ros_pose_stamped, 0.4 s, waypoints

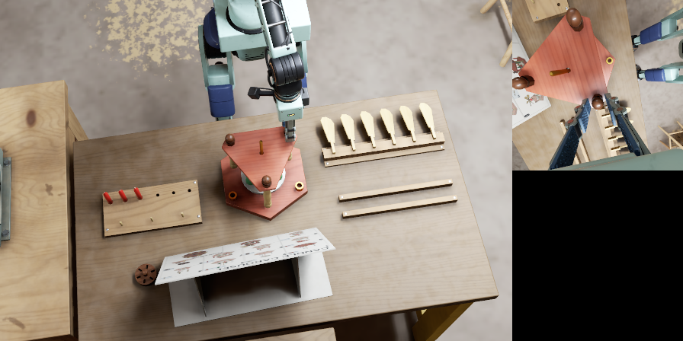R 442 43 191, 0 1 -100, -100 -1 0, 35. Base. Camera 1286 -96 1747, -43 2 -90, 14 99 -4
pose: {position: {x: 0.4423, y: 0.0428, z: 0.1911}, orientation: {x: -0.712, y: 0.702, z: 0.004, w: 0.006}}
gripper: {position: 0.0352}
base: {forward: 0.0000, left: 0.0000, turn_left: 0.000}

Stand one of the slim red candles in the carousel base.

pose: {position: {x: 0.4461, y: 0.0117, z: 0.2587}, orientation: {x: -0.712, y: 0.702, z: 0.004, w: 0.006}}
